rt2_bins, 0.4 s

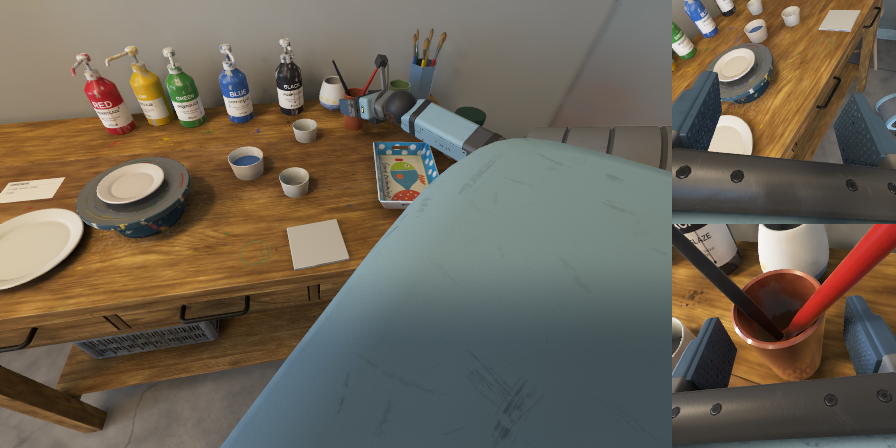R 531 -806 80, 88 -37 -31, -39 -92 0, 89. L 612 89 264, -18 -96 -21, -87 26 -43, 94. Camera 112 -66 497, 38 -56 -74, -83 -56 0

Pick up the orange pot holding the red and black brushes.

0 137 124 120 127 129 126 103 128 128 128 128 128 128 0
